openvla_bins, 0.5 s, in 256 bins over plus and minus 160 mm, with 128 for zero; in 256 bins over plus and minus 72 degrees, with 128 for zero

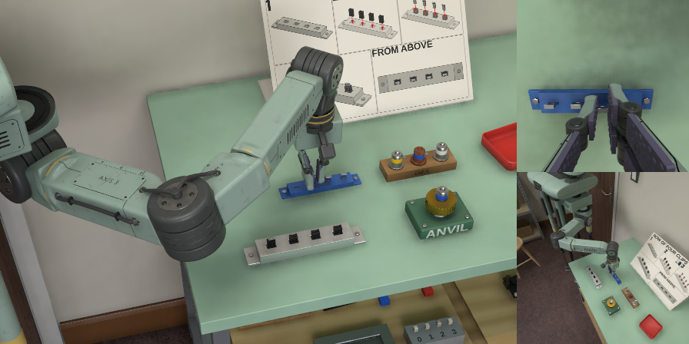R 103 5 1591, 3 70 72, -97 18 -14, 10. Base. Camera 1121, -3 -74 -67

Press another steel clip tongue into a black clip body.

116 136 75 126 128 128 14 128 128 128
